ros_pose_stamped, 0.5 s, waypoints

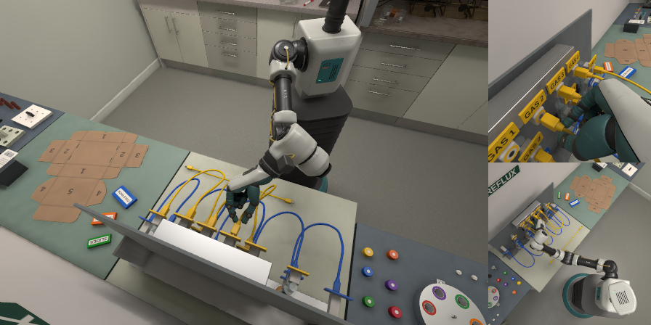R 634 -443 1161, 63 -21 -75, -32 -95 1, 0, tips 15 36 124, 16 58 125, 6 43 74, -10 40 66, -21 39 60. Base. Camera 832 -444 1679, -57 6 -82, 15 99 -4
pose: {position: {x: 0.6339, y: -0.4435, z: 1.1606}, orientation: {x: 0.923, y: -0.149, z: 0.349, w: 0.059}}
gripper: {position: 0.0000}
thumb: {thumb_x: 0.0147, thumb_y: 0.0361, thumb_z: 0.1243}
index: {index_x: 0.0159, index_y: 0.0575, index_z: 0.1252}
middle: {middle_x: 0.0061, middle_y: 0.0433, middle_z: 0.0742}
ring: {ring_x: -0.0096, ring_y: 0.0398, ring_z: 0.0662}
little: {little_x: -0.0211, little_y: 0.0391, little_z: 0.0596}
base: {forward: 0.0000, left: 0.0000, turn_left: 0.000}

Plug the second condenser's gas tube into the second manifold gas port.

pose: {position: {x: 0.6464, y: -0.4487, z: 1.1608}, orientation: {x: 0.922, y: -0.150, z: 0.352, w: 0.058}}
thumb: {thumb_x: 0.0194, thumb_y: 0.0688, thumb_z: 0.1086}
index: {index_x: 0.0221, index_y: 0.0265, index_z: 0.1088}
middle: {middle_x: 0.0061, middle_y: 0.0434, middle_z: 0.0696}
ring: {ring_x: -0.0096, ring_y: 0.0402, ring_z: 0.0619}
little: {little_x: -0.0203, little_y: 0.0392, little_z: 0.0552}
base: {forward: -0.0003, left: 0.0001, turn_left: -0.001}
